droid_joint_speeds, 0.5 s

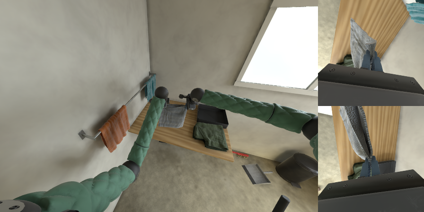R joints 77 42 -87 106 55 -65 -27, 850 -106 1175, 49 18 -85, 86 7 51, 5. L joints 30 -1 -16 107 2 -105 111, 837 69 1177, 51 -6 -86, 86 7 51, 7. Torso joints 933. Base. Head 9 37. Camera 153 9 1705, 78 12 -61, 15 -99 0

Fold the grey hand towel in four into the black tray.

[0.02, -0.01, -0.01, -0.01, 0.02, -0.02, -0.01, 1.00, 0.01, 0.00, 0.00, 0.00, 0.00, -0.01, 0.00, 0.95, -0.002, 0.000, 0.000, 0.000, 0.00, 0.00]
